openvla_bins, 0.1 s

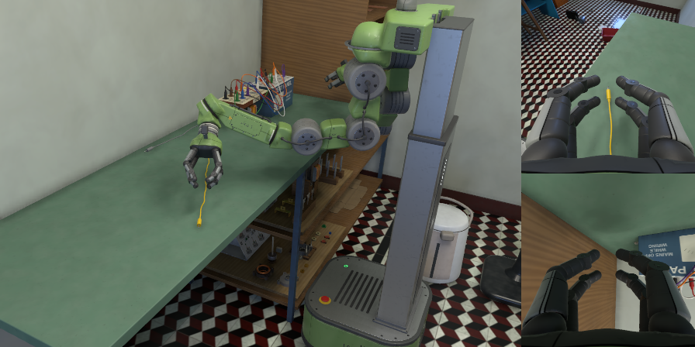R 336 -427 2261, -46 26 85, -79 31 -53, 22, tips 18 -19 147, 18 19 147, -18 19 147, -18 -19 147. L -165 21 1360, -6 87 -48, -100 -5 3, 22, tips 18 19 147, 18 -19 147, -18 -19 147, -18 19 147. Base. Camera 742, 3 -90 -44

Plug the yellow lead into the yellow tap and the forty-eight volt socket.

128 128 128 128 128 128 44 128 128 128 128 128 128 128 128 128 128 128 128 128 128 128 128 128 128 44 128 128 128 128 128 128 128 128 128 128 128 128 128 141 128
